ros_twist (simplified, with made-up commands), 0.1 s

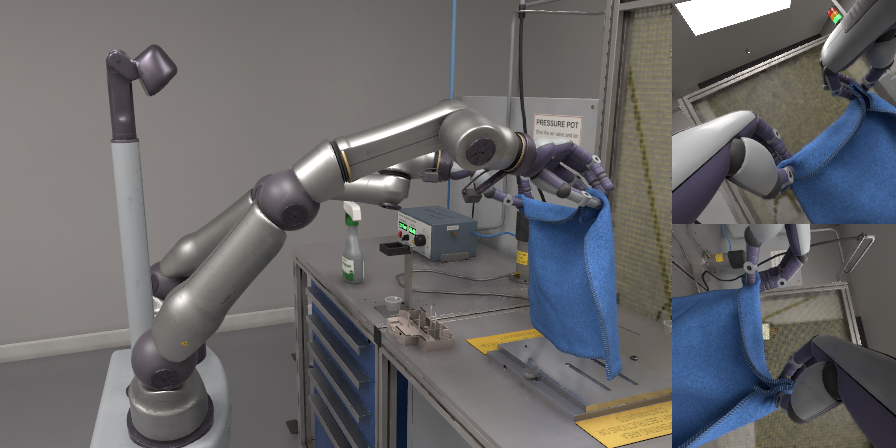R 712 -418 1257, 70 -38 -60, 65 69 33, 3, tips 16 44 134, 24 63 137, 5 65 137, -13 61 134. L 702 -225 1223, 63 -26 -73, -71 19 -68, 2, tips 18 -45 134, 24 -64 137, 5 -64 137, -13 -61 134. Camera 70 -1231 1443, 25 94 -23, 97 -25 -1

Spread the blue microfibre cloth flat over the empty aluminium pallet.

right_twist: {linear: {x: 0.063, y: 0.037, z: -0.102}, angular: {x: -0.02, y: 0.04, z: 0.08}}
right_gripper: {position: 0.000}
right_thumb: {thumb_x: 0.000, thumb_y: 0.000, thumb_z: 0.000}
right_index: {index_x: 0.000, index_y: 0.000, index_z: 0.000}
right_middle: {middle_x: 0.000, middle_y: 0.000, middle_z: 0.000}
right_ring: {ring_x: 0.000, ring_y: 0.000, ring_z: 0.000}
left_twist: {linear: {x: 0.063, y: 0.037, z: -0.105}, angular: {x: 0.05, y: 0.06, z: 0.02}}
left_gripper: {position: 0.000}
left_thumb: {thumb_x: 0.000, thumb_y: 0.000, thumb_z: 0.000}
left_index: {index_x: 0.000, index_y: 0.000, index_z: 0.000}
left_middle: {middle_x: 0.000, middle_y: 0.000, middle_z: 0.000}
left_ring: {ring_x: 0.000, ring_y: 0.000, ring_z: 0.000}
